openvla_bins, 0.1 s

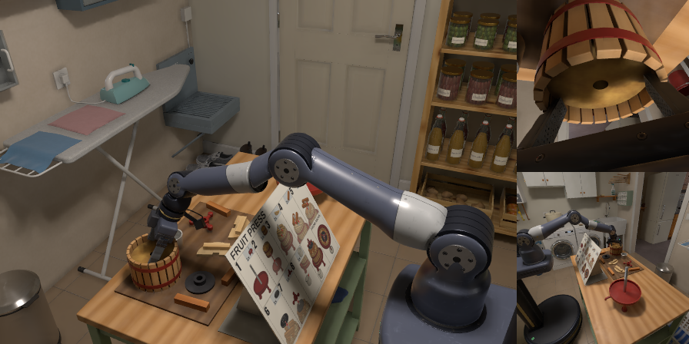R -291 211 1271, -46 81 38, 20 51 -84, 99. Base. Camera 942, -3 -85 -52

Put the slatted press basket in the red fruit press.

132 118 123 128 129 129 255 128 128 128
